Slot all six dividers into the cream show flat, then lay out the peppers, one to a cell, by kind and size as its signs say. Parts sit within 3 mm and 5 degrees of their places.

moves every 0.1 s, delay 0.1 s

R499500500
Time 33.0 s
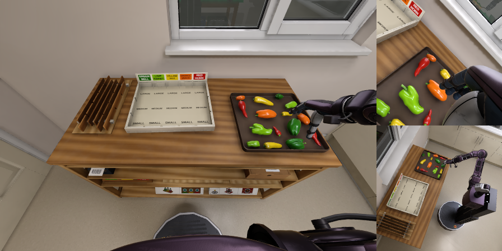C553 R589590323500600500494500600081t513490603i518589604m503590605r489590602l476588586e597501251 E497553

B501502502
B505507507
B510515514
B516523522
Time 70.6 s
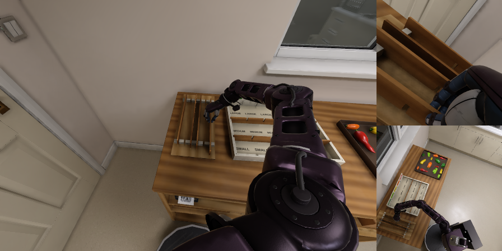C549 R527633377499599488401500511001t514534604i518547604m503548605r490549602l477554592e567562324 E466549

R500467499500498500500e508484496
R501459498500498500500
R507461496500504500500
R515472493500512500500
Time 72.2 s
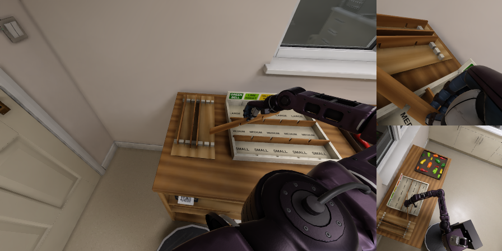C549 R566614362489599497470500595001t514534604i518547604m503547605r490549602l477554592e602550282 E466549

R538500493499533500500
R540500494499534500500e504504484
R540499496500533500500
R540499498500533500500
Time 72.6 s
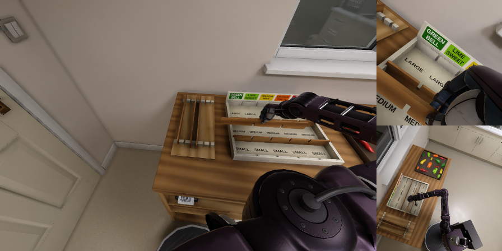C549 R583614359488599502516500599001t514534604i518547604m503547605r490549602l477554592e604549274 E466549

R541499500500533499500
R542500501500532499500
R542500502500532499500
R542500502500532500500
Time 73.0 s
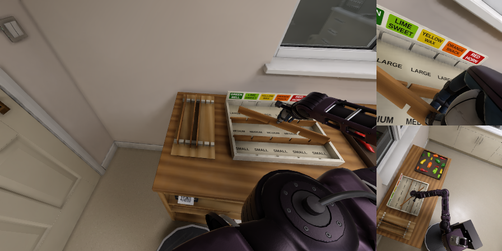C549 R600614358490599507558500581001t514534604i518547604m503547605r490549602l477554592e605550272 E466549

R541499502500532500500
R541499502500532499500
R542499503500533499500e493507522
R542500504500533499500e492507527
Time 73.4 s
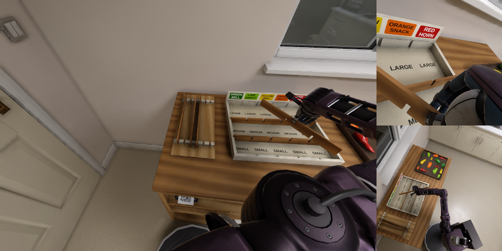C549 R618614359494599510588500548001t514534604i518547604m503547605r490549602l477554592e603551277 E466549

R540503506500531500500
R535505508499528499500
R524507511499519499500
R512507513500510499500
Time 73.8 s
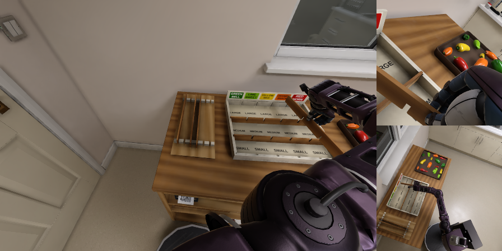C549 R635614361499599511600500506001t514534604i518547604m503547605r490549602l477554592e599552289 E466549

R503504509
hold
hold
hold
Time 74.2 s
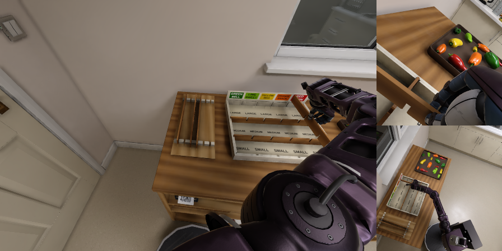C549 R639616364501599511600500497001t514534604i518547604m503547605r490549602l477554592e595553297 E466549

R499500500
hold
R498504503502500500500
R498508506504499500500
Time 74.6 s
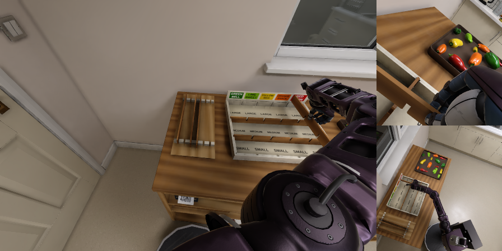C549 R639617365501599511600500497001t514534604i518547604m503547605r490549602l477554592e595553297 E466549

R498511507504499499500
R499511504503499499500
R498507502
hold
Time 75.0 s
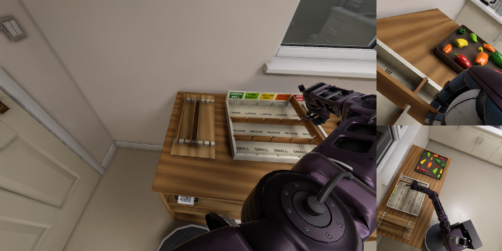C549 R639621367501599516600499498001t514534604i518547604m503547605r490549602l477554592e594554299 E466549

hold
hold
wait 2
R498498499
hold
